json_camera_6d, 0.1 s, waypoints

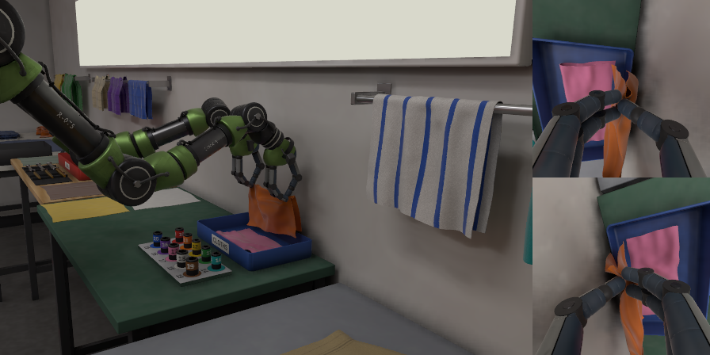R 53 45 1318, 16 94 29, -89 27 -37, 0, tips 0 -4 142, 12 9 145, -12 12 145. L -45 13 1469, 15 94 31, 83 -29 48, 0, tips 0 5 143, 12 -8 145, -12 -7 145. Base. Camera 487, 0 -98 -21
{"right": {"position": [0.053, 0.045, 1.318], "rotation": [0.429, 0.197, -0.881, -0.889, 0.266, -0.374], "gripper": 0.000, "thumb": [0.000, -0.004, 0.142], "index": [0.012, 0.009, 0.145], "middle": [-0.012, 0.012, 0.145]}, "left": {"position": [-0.045, 0.013, 1.469], "rotation": [-0.538, -0.181, 0.823, 0.829, -0.290, 0.478], "gripper": 0.000, "thumb": [0.000, 0.005, 0.143], "index": [0.012, -0.008, 0.145], "middle": [-0.012, -0.007, 0.145]}, "base": [0.000, 0.000, 0.000]}

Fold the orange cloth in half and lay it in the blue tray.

{"right": {"position": [0.050, 0.062, 1.319], "rotation": [0.429, 0.194, -0.882, -0.888, 0.271, -0.373], "gripper": 0.000, "thumb": [0.000, 0.001, 0.140], "index": [0.012, 0.002, 0.143], "middle": [-0.012, 0.009, 0.143]}, "left": {"position": [-0.049, 0.029, 1.471], "rotation": [-0.537, -0.180, 0.824, 0.833, -0.263, 0.486], "gripper": 0.000, "thumb": [0.000, -0.001, 0.140], "index": [0.012, -0.003, 0.143], "middle": [-0.012, -0.002, 0.143]}, "base": [0.000, 0.000, -0.001]}
